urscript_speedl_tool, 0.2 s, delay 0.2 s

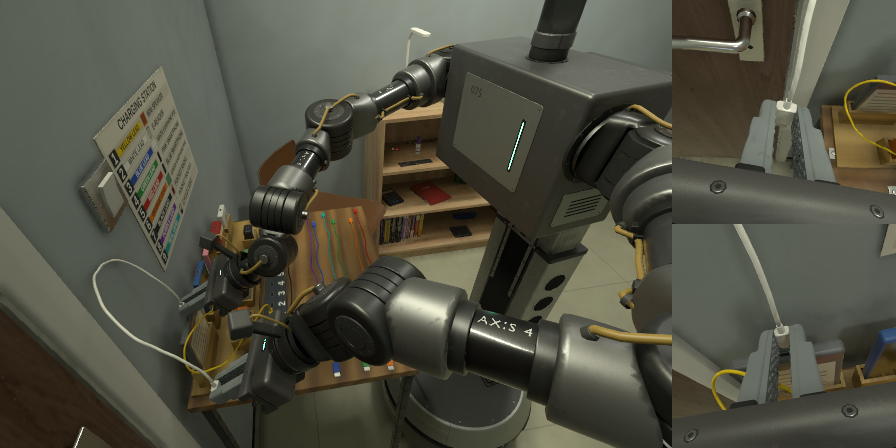R -305 520 404, -85 50 -13, -15 0 99, 11. L -174 460 217, -79 60 -9, -2 12 99, 15. Base. Camera 728, -3 63 77, 100 4 0

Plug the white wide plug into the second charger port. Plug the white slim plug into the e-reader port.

speedl(in_tool([-0.021, -0.013, 0.011, 0.00, 0.00, 0.00]), a=5) # right
rq_move(255) # right
speedl(in_tool([0.000, 0.000, 0.000, 0.00, 0.00, 0.00]), a=5) # left
rq_move(255) # left
set_base([0.000, 0.000, 0.00])
